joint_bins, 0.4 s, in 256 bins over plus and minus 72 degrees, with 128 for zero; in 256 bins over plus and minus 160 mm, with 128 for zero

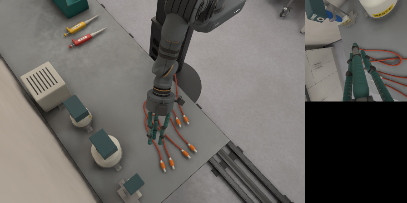R joints 67 0 43 130 -15 -39 37, 368 -540 136, 45 -46 -77, -86 -45 -24, 31. Torso joints 804. Base. Camera 533 -759 1064, -29 31 -91, 63 77 6

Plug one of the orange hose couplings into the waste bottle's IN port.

136 126 140 121 114 105 167 63 128 128 128 128
